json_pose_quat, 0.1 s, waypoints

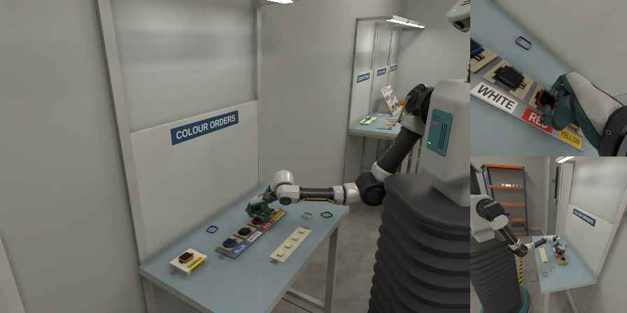R 527 -339 19, 1 0 -100, 83 -55 1, 12, tips 17 28 105, 18 66 106, 6 44 74, -10 40 66, -22 39 60. Base. Camera 560 794 694, 4 -94 -33, -100 -3 -4
{"arm": {"position": [0.527, -0.339, 0.019], "rotation": [0.003, 0.882, 0.472, 0.005], "gripper": 0.012, "thumb": [0.017, 0.028, 0.105], "index": [0.018, 0.066, 0.106], "middle": [0.006, 0.044, 0.074], "ring": [-0.010, 0.040, 0.066], "little": [-0.022, 0.039, 0.060]}, "base": [0.000, 0.000, 0.000]}

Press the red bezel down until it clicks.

{"arm": {"position": [0.521, -0.337, 0.000], "rotation": [-0.002, 0.884, 0.467, -0.001], "gripper": 0.015, "thumb": [0.018, 0.026, 0.107], "index": [0.017, 0.069, 0.109], "middle": [0.006, 0.043, 0.074], "little": [-0.021, 0.039, 0.060]}}
